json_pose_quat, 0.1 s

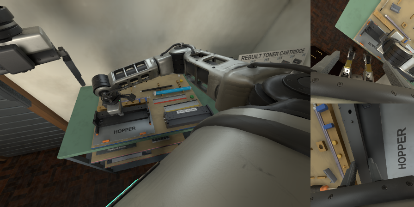R 453 -94 57, 16 -12 -98, -89 42 -19, 29. L 402 38 317, 0 0 -100, 0 -100 0, 110. Base. Head -38 51. Camera 100 -46 498, 50 -38 -78, -61 -79 0
{"right": {"position": [0.453, -0.094, 0.057], "rotation": [0.033, -0.532, 0.841, -0.094], "gripper": 0.029}, "left": {"position": [0.402, 0.038, 0.317], "rotation": [0.000, 1.000, 0.000, 0.000], "gripper": 0.110}, "base": [0.000, 0.000, 0.000], "head": [-0.656, 0.894]}

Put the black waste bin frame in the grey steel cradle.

{"right": {"position": [0.453, -0.094, 0.058], "gripper": 0.042}}
